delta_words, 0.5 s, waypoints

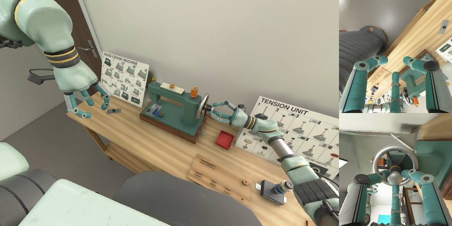R 219 486 459, -88 0 48, -23 89 -41, 31, tips 0 -24 146, 21 12 147, -19 11 147. L -239 302 298, 0 100 -1, -65 1 76, 40, tips 0 28 146, 24 -14 147, -24 -14 146. Base. Head 19 48. Camera 700, 0 74 67, 100 0 0

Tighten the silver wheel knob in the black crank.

R right 1 away 1 tipaway 34 tipright 19 open 10t500496500i503502500m493503500 L right 0t500499500i500500500m501500500 B500500500
